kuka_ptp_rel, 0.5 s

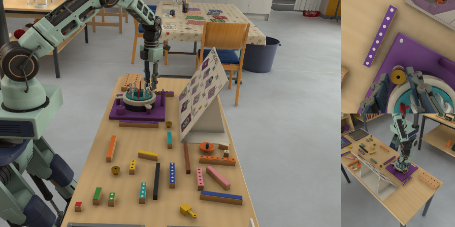R joints -31 51 28 78 -26 57 22, 424 444 91, 0 0 -100, 68 -73 0, 33. Torso joints 357. Base. Camera 497 -1003 686, 2 89 -46, 100 0 4

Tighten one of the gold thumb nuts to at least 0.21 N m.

PTP_REL {A1 5.88, A2 2.93, A3 10.68, A4 0.48, A5 -10.07, A6 2.69, A7 -50.68}
